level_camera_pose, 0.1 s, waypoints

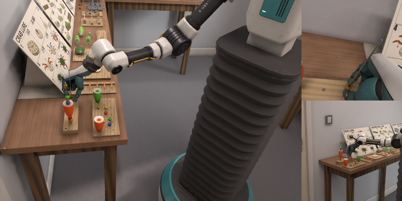R -243 628 765, -5 94 -34, -99 0 15, 3, tips 16 34 124, 16 60 125, 7 44 68, -10 42 60, -22 40 54. Base. Camera 691, 6 62 78, 100 -10 0
R439657441495594466401500515003t500500500i500500500m500500500r500500500l500500500 B500500500

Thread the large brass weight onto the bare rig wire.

R439660441494594466401500516000t501506499i501493498m500500499r501500499l501501499
